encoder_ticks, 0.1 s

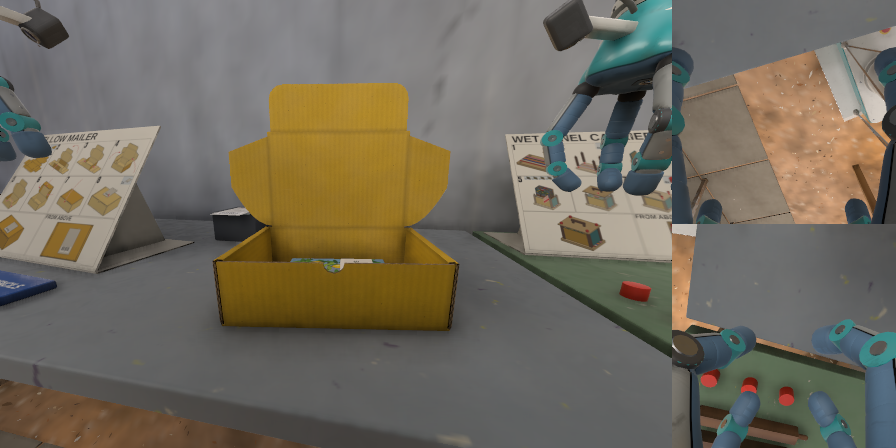R joints 80 70 -44 124 107 -106 112, 368 -248 161, 0 1 -100, 80 -61 0, 50, tips 0 -32 123, 31 0 123, 0 32 123, -32 0 123. L joints 74 82 -33 129 -65 109 -2, 332 304 188, 0 0 -100, 31 -95 0, 126, tips 0 73 123, 73 0 123, 0 -73 123, -72 0 123. Torso joints 319. Base. Head 0 12. Camera 172 0 162, 98 0 -21, 0 -100 0
2955,2842,1543,3461,3268,845,3327,50,0,-32,123,31,0,123,0,32,123,-32,0,123,2884,2980,1669,3512,1306,3283,2024,126,0,73,123,73,0,123,0,-73,123,-72,0,123,319,0,0,2048,2047,2183

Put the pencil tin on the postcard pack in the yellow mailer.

3019,2828,1476,3438,3263,860,3198,50,0,-32,123,31,0,123,0,31,123,-32,0,123,2871,3033,1618,3495,1280,3230,2046,122,0,68,123,68,0,123,0,-67,123,-67,0,123,321,0,0,2048,2047,2184
